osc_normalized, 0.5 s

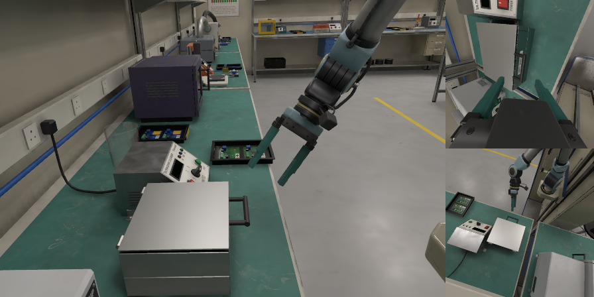R 488 -366 1065, 56 17 -81, -82 -1 -57, 68. Camera 566 254 1395, 3 -91 -40, -100 -1 -3

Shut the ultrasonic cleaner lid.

[-0.073, -0.020, 0.192, 0.000, 0.000, 0.000, -1.00]
